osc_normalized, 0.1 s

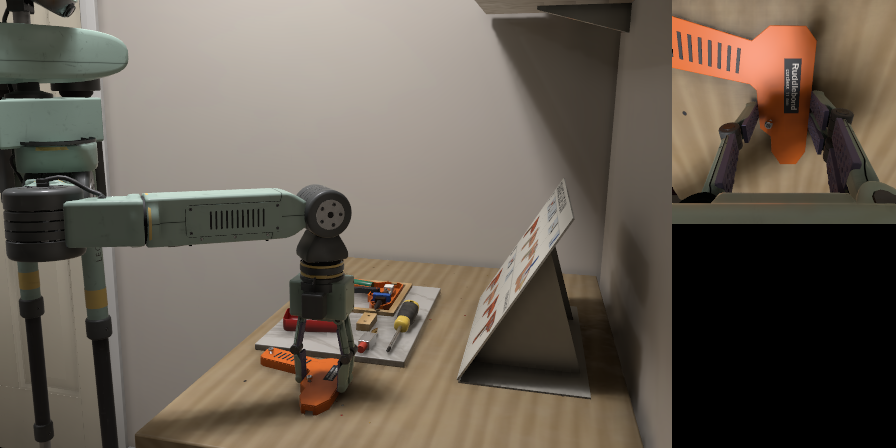R 747 68 26, 0 0 -100, 95 31 0, 55. Camera 1294 -687 449, -56 80 -21, 82 57 0

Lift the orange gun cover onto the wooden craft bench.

[0.000, -0.001, -0.003, 0.003, -0.002, 0.000, -0.17]
